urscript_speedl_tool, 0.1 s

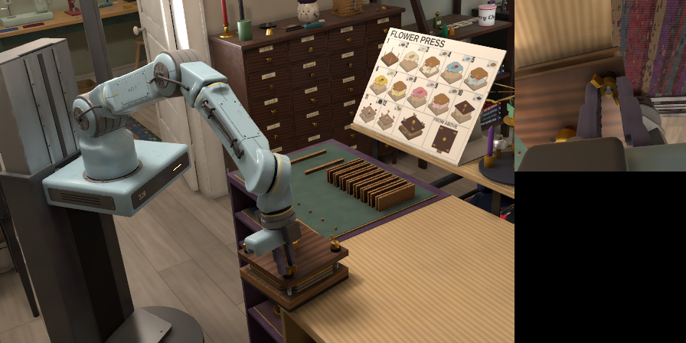R -4 690 1024, 14 98 -17, -80 1 -60, 16. Base. Camera 788, -4 42 90, 100 10 0

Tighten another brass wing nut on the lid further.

speedl(in_tool([0.000, 0.000, 0.000, 0.00, 0.00, 0.00]), a=5)
rq_move(150)
set_base([0.000, 0.000, 0.00])
